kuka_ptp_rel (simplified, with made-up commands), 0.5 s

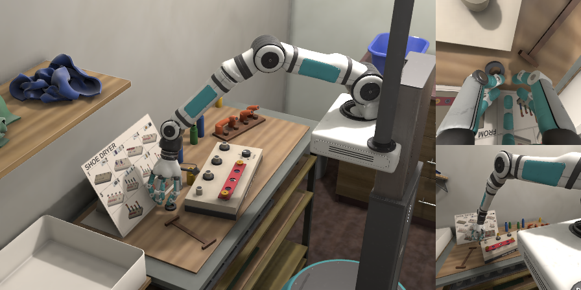R joints -33 63 72 27 37 -45, 601 437 58, -1 33 -94, 54 80 27, 34, tips 0 -24 146, 24 -8 146, 15 20 147, -15 20 147, -24 -7 147. Torso joints 788. Base. Camera -364 1903 1370, 39 -75 -53, -89 -46 0

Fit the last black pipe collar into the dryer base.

PTP_REL {A1 -4.90, A2 1.83, A3 -6.40, A4 -27.14, A5 11.70, A6 23.93}
GRIP(54.4)
SET_thumb({thumb_x 0.0, thumb_y -10.6, thumb_z 0.0})
SET_index({index_x 10.2, index_y -3.6, index_z 0.5})
SET_middle({middle_x 6.5, middle_y 8.5, middle_z 0.0})
SET_ring({ring_x -5.5, ring_y 7.7, ring_z 0.6})
SET_little({little_x -9.4, little_y -3.3, little_z -0.1})
